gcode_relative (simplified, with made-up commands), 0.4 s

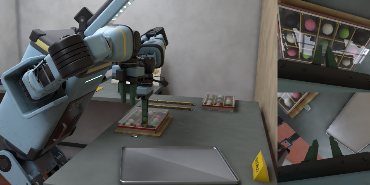R 367 -153 172, 0 0 -100, 91 -41 0, 32. L 359 118 54, 1 0 -100, 0 -100 0, 11. Base. Camera 717 -1263 458, -26 94 -22, 96 27 1

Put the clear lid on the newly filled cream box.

T2 G91 G1 X0.1 Y0.0 Z-1.0 A0.0 B-0.2 C0.0 S25.3
